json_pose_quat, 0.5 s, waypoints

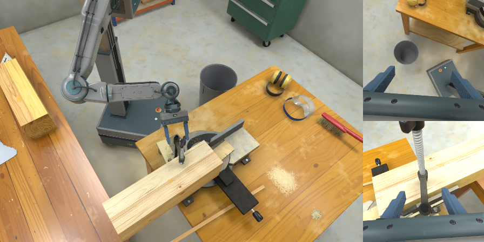R 452 -640 1021, 29 -65 -70, -91 -41 0, 70. L 443 387 1322, 28 -29 -92, -52 -84 11, 110. Camera 526 -1190 1962, -6 56 -82, 99 17 4
{"right": {"position": [0.452, -0.640, 1.021], "rotation": [0.209, 0.776, -0.500, 0.322], "gripper": 0.070}, "left": {"position": [0.443, 0.387, 1.322], "rotation": [0.108, 0.944, -0.257, 0.175], "gripper": 0.110}}

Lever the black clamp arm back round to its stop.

{"right": {"position": [0.469, -0.675, 0.983], "rotation": [0.196, 0.785, -0.506, 0.300], "gripper": 0.042}, "left": {"position": [0.443, 0.386, 1.322]}}
